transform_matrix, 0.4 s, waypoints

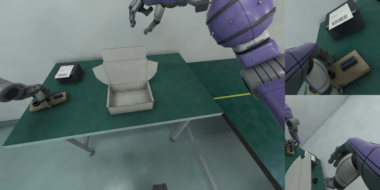R 596 -70 331, 31 41 -86, 24 84 49, 35, tips 15 22 124, 24 72 125, 6 72 125, -10 41 66. L 570 420 25, 0 0 -100, -95 -32 0, 51, tips 15 -13 125, 24 -79 126, 7 -79 125, -10 -40 62. Base. Camera 177 -12 458, 63 -10 -77, -16 -99 0
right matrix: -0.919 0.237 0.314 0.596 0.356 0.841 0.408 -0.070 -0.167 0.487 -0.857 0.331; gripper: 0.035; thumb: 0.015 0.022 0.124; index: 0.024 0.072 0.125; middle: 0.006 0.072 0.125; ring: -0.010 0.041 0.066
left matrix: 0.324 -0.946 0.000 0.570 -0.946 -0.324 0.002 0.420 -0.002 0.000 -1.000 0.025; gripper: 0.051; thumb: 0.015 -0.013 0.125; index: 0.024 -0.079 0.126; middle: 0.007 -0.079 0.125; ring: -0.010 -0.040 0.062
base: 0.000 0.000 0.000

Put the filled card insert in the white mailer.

right matrix: -0.919 0.237 0.314 0.596 0.356 0.841 0.408 -0.070 -0.168 0.487 -0.857 0.331; gripper: 0.036; middle: 0.006 0.073 0.125; ring: -0.010 0.041 0.065
left matrix: 0.324 -0.946 0.000 0.570 -0.946 -0.324 0.002 0.421 -0.002 -0.001 -1.000 0.036; gripper: 0.036; thumb: 0.016 -0.032 0.122; index: 0.023 -0.069 0.125; middle: 0.006 -0.071 0.123; ring: -0.010 -0.041 0.057
